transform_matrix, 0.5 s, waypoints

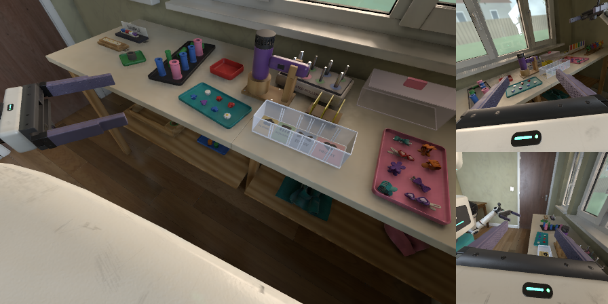R 455 -129 336, 7 99 -10, 99 -8 -6, 128. L 339 391 179, 81 -59 -7, -59 -80 -6, 128. Base. Head 25 52. Camera 138 32 425, 56 27 -78, 43 -90 0
right matrix: 0.070 0.995 0.073 0.455 0.099 -0.080 0.992 -0.129 0.993 -0.062 -0.104 0.336; gripper: 0.128
left matrix: 0.020 -0.591 0.806 0.339 -0.092 -0.804 -0.587 0.391 0.996 -0.062 -0.070 0.179; gripper: 0.128
base: 0.000 0.000 0.000
head: 0.444 0.901

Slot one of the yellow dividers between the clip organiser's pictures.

right matrix: 0.221 0.905 0.364 0.510 0.149 -0.400 0.904 -0.101 0.964 -0.146 -0.223 0.359; gripper: 0.049
left matrix: 0.020 -0.591 0.806 0.339 -0.091 -0.804 -0.588 0.391 0.996 -0.062 -0.070 0.179
